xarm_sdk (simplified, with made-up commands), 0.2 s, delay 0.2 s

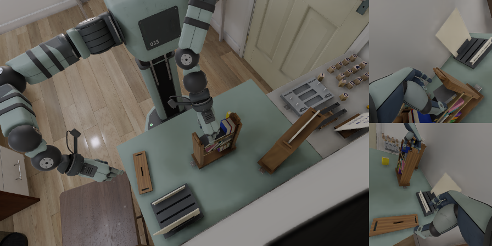R 443 -363 220, -18 25 -95, 81 58 0, 38, tips 13 5 105, 13 74 105, 5 37 62, -8 34 56. L 496 -32 231, -2 0 -100, -100 2 2, 37, tips 13 -5 104, 13 -74 105, 5 -36 62, -8 -34 55. Base. Camera 748 -182 891, -44 14 -89, 46 88 -9
right.set_servo_cartesian([442.6, -362.6, 219.5, 179.8, -17.8, 125.6])
right.set_gripper_position(402)
right.move_thumb(12.5, 4.6, 104.6)
right.move_index(12.9, 73.6, 105.4)
right.move_middle(5.1, 37.1, 62.1)
right.move_ring(-8.5, 33.7, 55.5)
left.set_servo_cartesian([495.8, -31.6, 231.5, 178.7, -0.2, -91.3])
left.set_gripper_position(394)
left.move_thumb(12.9, -5.0, 104.5)
left.move_index(12.9, -73.6, 105.3)
left.move_middle(5.5, -36.4, 61.9)
left.move_ring(-8.3, -33.9, 55.5)
base.move(0.0, 0.0, 0.0)

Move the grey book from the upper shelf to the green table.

right.set_servo_cartesian([441.5, -362.0, 219.8, 179.9, -17.7, 125.6])
right.move_thumb(12.6, 4.5, 104.6)
right.move_index(12.4, 73.7, 105.4)
right.move_middle(5.1, 37.1, 61.9)
right.move_ring(-8.4, 33.7, 55.6)
left.set_servo_cartesian([495.1, -32.7, 223.7, 179.1, -0.1, -91.3])
left.set_gripper_position(395)
left.move_thumb(13.0, -4.8, 104.4)
left.move_index(12.9, -73.7, 105.3)
left.move_middle(5.5, -36.4, 62.0)
left.move_ring(-8.3, -34.0, 55.1)
base.move(0.0, -0.2, 0.0)
